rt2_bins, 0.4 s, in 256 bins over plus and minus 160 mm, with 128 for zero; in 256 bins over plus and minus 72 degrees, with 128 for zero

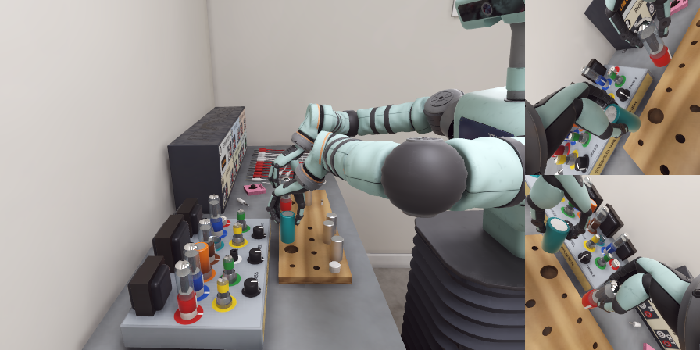R 522 -148 151, 0 0 -100, 96 27 0, 23, tips 13 18 104, 18 54 106, 4 54 105. L 519 -8 127, 0 0 -100, -93 36 0, 29, tips 13 -17 105, 18 -59 105, 4 -59 105. Base. Camera 538 685 494, 5 -94 -35, -100 -4 -3

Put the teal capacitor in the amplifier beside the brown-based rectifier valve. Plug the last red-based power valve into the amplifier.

0 146 172 149 128 128 106 229 128 129 128 128 127 128 128 128 128 144 192 158 128 128 128 210 128 128 128 128 128 128 128 128 128 128 128 128
